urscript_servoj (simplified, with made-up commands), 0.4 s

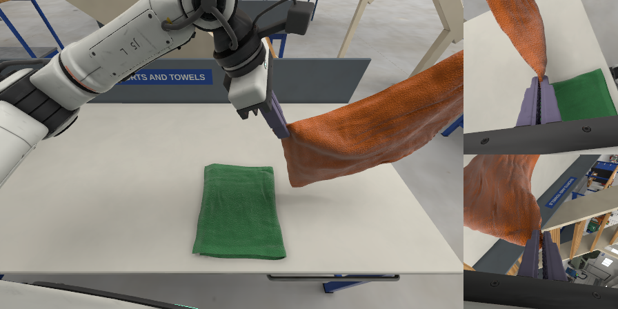R joints 110 69 -68 64 -52 93 -143, 516 -394 1320, 47 72 -52, 16 51 84, 7. L joints 84 22 -63 102 -94 84 -14, 456 -47 1100, 15 -49 -86, -99 -1 -17, 3. Torso joints 395. Base. Head 9 49. Camera 147 12 1361, 65 10 -75, 15 -99 0
right: servoj([1.9121, 1.2098, -1.1817, 1.1205, -0.9098, 1.6265, -2.4932])
right: rq_move(242)
left: servoj([1.4629, 0.3871, -1.1060, 1.7863, -1.6375, 1.4707, -0.2410])
left: rq_move(249)
set_torso([0.395])
set_base([0.000, 0.000, 0.0000])
set_head([0.1515, 0.8505])

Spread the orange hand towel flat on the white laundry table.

right: servoj([1.8745, 1.2265, -1.2277, 1.0972, -1.0234, 1.5395, -2.3436])
right: rq_move(241)
left: servoj([1.6246, 0.2523, -1.1773, 1.6309, -1.6969, 1.6012, -0.1827])
left: rq_move(255)
set_base([0.000, 0.000, 0.0003])
